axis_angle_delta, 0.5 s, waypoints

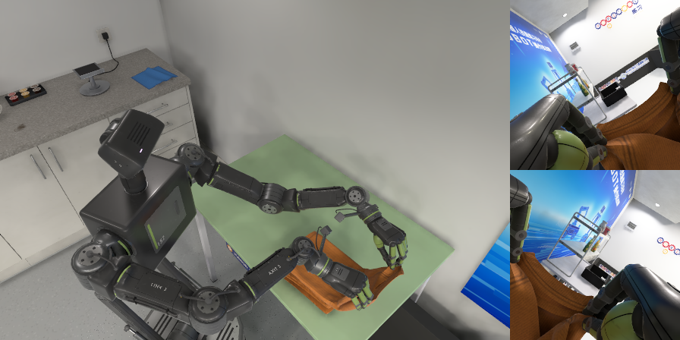R 694 67 1041, 54 0 -84, 83 -16 54, 0, tips 16 38 124, 21 50 126, 4 48 124, -13 47 122, -27 49 109. L 744 202 1042, 41 -37 -83, -73 42 -54, 0, tips 16 -41 124, 21 -52 126, 3 -51 124, -13 -47 122, -28 -49 109. Base. Camera 658 -483 1986, -34 65 -68, 91 42 -4

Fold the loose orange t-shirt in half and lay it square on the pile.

right position: -4.4 2.0 1.0; rotation: 0.39 0.92 0.00 6.3; thumb: 0.5 4.1 -2.3; index: -0.3 -2.6 -1.4; middle: 0.1 -1.0 -0.6; ring: 0.0 0.1 0.0; little: 0.0 0.0 0.0
left position: -4.4 2.1 1.1; rotation: 0.38 0.93 0.00 6.6; thumb: 0.5 -3.9 -2.4; index: -0.2 2.6 -1.3; middle: 0.1 0.9 -0.5; ring: 0.0 0.0 0.0; little: 0.0 0.0 0.0
base: 0.0 0.0 0.0
